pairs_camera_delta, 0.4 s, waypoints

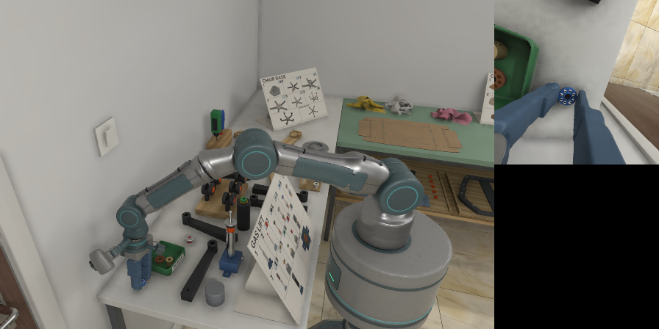R -331 361 1110, -7 93 37, -31 33 -89, 30. Base. Camera 908, 1 -86 -52

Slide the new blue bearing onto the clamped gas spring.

position x=+65 y=-116 z=-42 rotation rx=-0.4 ry=+21.0 rz=+12.7 grip=-6 | base forward=+0 left=+0 turn_left=+0.0
